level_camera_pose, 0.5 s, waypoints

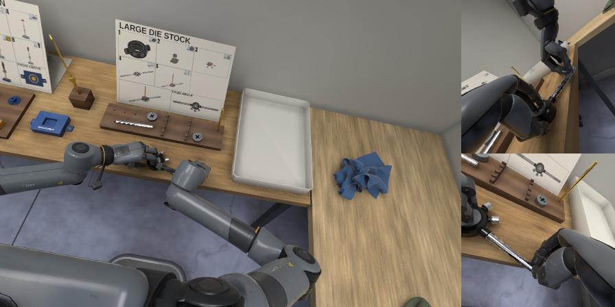R 13 858 333, -11 98 -19, 45 22 86, 0, tips 17 42 120, 24 57 123, 6 57 122, -13 41 61. L -142 850 393, 41 89 20, -83 45 -33, 29, tips 17 -24 124, 26 -69 124, 6 -70 125, -13 -40 66. Base. Camera 882, 16 87 47, 98 -18 0
R503715333489598481545522586000t500500500i500500500m500500500r500500500 L464713348541589520417545467029t500500500i500500500m500500500r500500500 B500500500

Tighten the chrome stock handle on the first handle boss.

R503716333489598481545522586023t500485504i501509502m500510502r500499506 L464716348539590518416543466014i500500501m500510498
